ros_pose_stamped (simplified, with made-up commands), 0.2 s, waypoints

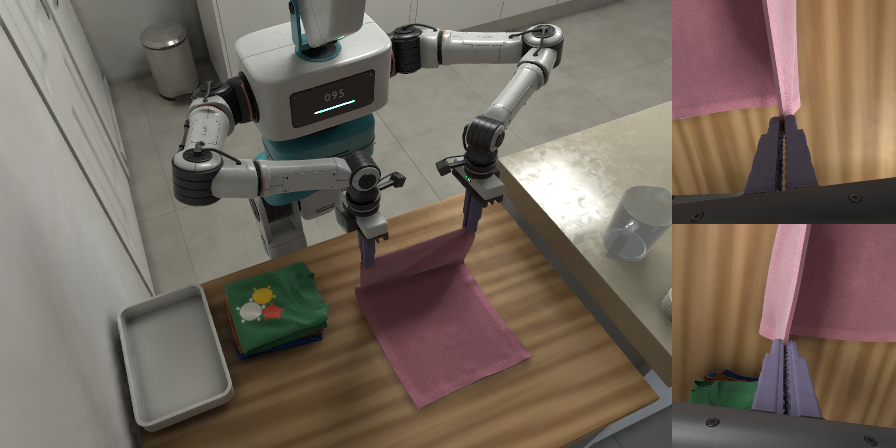R 422 -52 969, 13 2 -99, 99 -5 13, 3. L 441 208 969, 13 -2 -99, -99 5 -13, 5. Base. Camera 1021 -394 1952, -57 26 -78, 43 90 -2
right_pose: {position: {x: 0.4222, y: -0.0518, z: 0.9689}, orientation: {x: 0.723, y: 0.688, z: 0.053, w: 0.037}}
right_gripper: {position: 0.0026}
left_pose: {position: {x: 0.4406, y: 0.2079, z: 0.9689}, orientation: {x: -0.686, y: 0.724, z: -0.050, w: 0.040}}
left_gripper: {position: 0.0045}
base: {forward: 0.0000, left: 0.0000, turn_left: 0.000}

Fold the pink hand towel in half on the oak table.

right_pose: {position: {x: 0.4489, y: -0.0527, z: 0.9789}, orientation: {x: 0.722, y: 0.688, z: 0.062, w: 0.046}}
right_gripper: {position: 0.0000}
left_pose: {position: {x: 0.4663, y: 0.2069, z: 0.9789}, orientation: {x: -0.686, y: 0.724, z: -0.059, w: 0.049}}
left_gripper: {position: 0.0066}
